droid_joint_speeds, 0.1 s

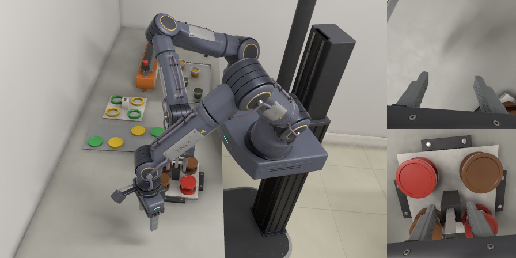R joints -14 74 42 94 -70 63 18, 372 118 69, 0 0 -100, 96 -28 0, 44. L joints 13 41 -2 92 -27 44 19, 499 321 97, 0 0 -100, 26 -97 0, 66. Torso joints 572. Base. Camera 587 934 962, -23 -73 -65, -97 24 8

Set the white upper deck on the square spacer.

[-0.03, -0.02, 0.02, -0.02, 0.03, 0.03, 0.00, 0.60, 0.00, 0.00, 0.00, 0.01, 0.00, -0.01, 0.00, 0.40, 0.001, 0.000, 0.000, 0.00]
